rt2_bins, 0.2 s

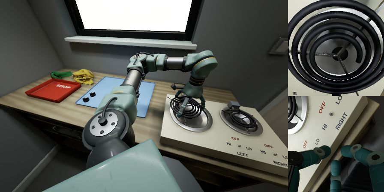R 539 -76 1156, 36 39 -85, -56 -63 -53, 20, tips 0 -18 147, 16 9 147, -15 9 147. L 433 308 1145, 0 0 -100, 10 99 0, 142, tips 0 88 143, 76 -43 143, -74 -42 144. Base. Head 64 40. Camera 65 78 1528, 33 69 -64, 90 -44 0

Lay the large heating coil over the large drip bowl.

0 128 128 128 128 128 128 219 128 128 128 128 128 128 128 128 128 141 111 117 128 128 128 0 128 128 128 128 128 128 128 128 128 128 128 128 128 128
